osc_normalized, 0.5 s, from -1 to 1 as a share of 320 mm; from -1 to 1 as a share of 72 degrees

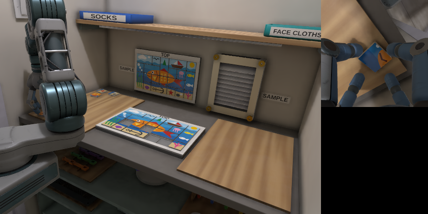R 368 221 45, 0 0 -100, -11 99 0, 60, tips 0 -39 157, 40 0 157, 0 40 157, -39 0 157. Base. Camera -266 -631 455, 84 40 -37, 45 -89 6

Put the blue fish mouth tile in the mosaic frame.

[-0.003, 0.002, -0.039, 0.000, 0.000, 0.007, 0.26, 0.000, -0.005, 0.000, 0.003, 0.000, 0.004, 0.000, 0.007, 0.001, -0.003, 0.000, 0.000, 0.000, 0.000, 0.000]
